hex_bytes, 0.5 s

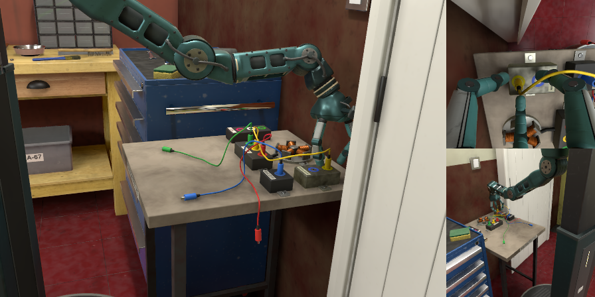R 269 384 959, 0 98 -17, -98 4 22, 47, tips 0 -30 153, 31 18 153, -26 15 152. Base. Camera 1246, 1 36 93, 100 -3 0

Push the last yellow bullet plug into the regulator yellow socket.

9358A64EC7DE7B7ABFB5F8008008007CE7E37F6800800800800800800
